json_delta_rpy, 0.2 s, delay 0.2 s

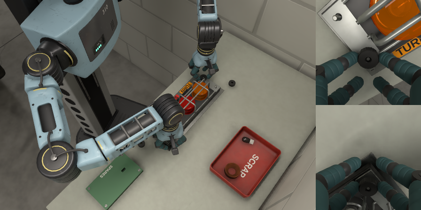R 444 -201 48, 0 0 -100, -82 -58 0, 17, tips 19 -16 131, 19 17 131, -19 19 131, -19 -20 131. L 452 108 48, 0 0 -100, -82 -58 0, 23, tips 19 19 131, 19 -20 132, -19 -14 130, -19 14 130. Base. Camera 596 -530 927, -24 44 -87, 91 40 -5

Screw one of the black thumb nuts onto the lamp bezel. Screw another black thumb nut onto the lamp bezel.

{"right": {"rotation": {"roll": 0.1, "pitch": 0.3, "yaw": 0.2}, "grip": 0.00, "thumb": {"thumb_x": 0.0, "thumb_y": 6.6, "thumb_z": -2.2}, "index": {"index_x": 0.0, "index_y": -9.3, "index_z": -3.7}, "middle": {"middle_x": 0.0, "middle_y": -8.3, "middle_z": -3.9}, "ring": {"ring_x": 0.0, "ring_y": 8.4, "ring_z": -3.2}}, "left": {"grip": 0.05, "thumb": {"thumb_x": -0.1, "thumb_y": -5.9, "thumb_z": -1.8}, "index": {"index_x": 0.0, "index_y": 7.5, "index_z": -3.4}, "middle": {"middle_x": 0.0, "middle_y": 8.2, "middle_z": -3.0}, "ring": {"ring_x": 0.0, "ring_y": -8.4, "ring_z": -3.0}}}
